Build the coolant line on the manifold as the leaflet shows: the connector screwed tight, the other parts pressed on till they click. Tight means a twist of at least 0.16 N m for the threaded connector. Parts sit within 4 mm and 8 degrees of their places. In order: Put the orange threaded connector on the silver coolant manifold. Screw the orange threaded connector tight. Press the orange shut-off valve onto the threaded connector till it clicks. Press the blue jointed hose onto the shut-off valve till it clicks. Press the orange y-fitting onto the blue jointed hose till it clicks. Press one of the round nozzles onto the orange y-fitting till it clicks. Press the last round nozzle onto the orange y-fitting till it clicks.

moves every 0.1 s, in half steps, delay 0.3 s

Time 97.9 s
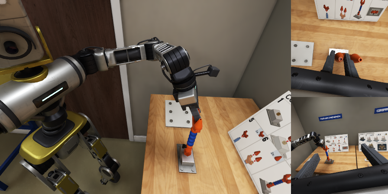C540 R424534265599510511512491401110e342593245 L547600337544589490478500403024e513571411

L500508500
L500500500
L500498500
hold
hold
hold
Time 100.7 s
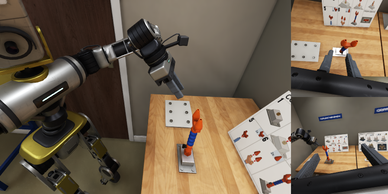C540 R424534265599510511512491401110e342593245 L531581345557581487477500403033e509560420

hold
hold
hold
hold
hold
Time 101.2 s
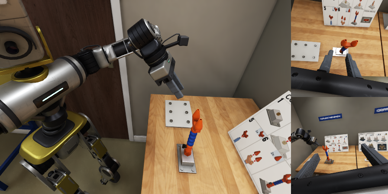C540 R424534265599510511512491401110e342593245 L531581345557581487477500403033e509560420

done
